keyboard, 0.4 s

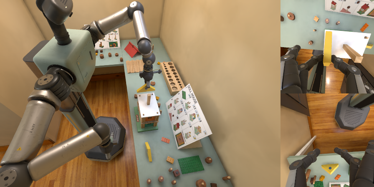R -169 845 240, -1 100 0, -16 -1 99, 37, tips 0 -29 145, 23 102 129, 0 26 147, -23 101 131. L 60 703 647, 0 100 2, 16 2 -99, 14, tips 0 16 144, 23 -78 145, 0 -15 146, -23 -89 140. Base. Camera 1035, 2 78 63, 100 -2 0

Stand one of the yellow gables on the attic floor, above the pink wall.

L> a1 f3 s2 x13
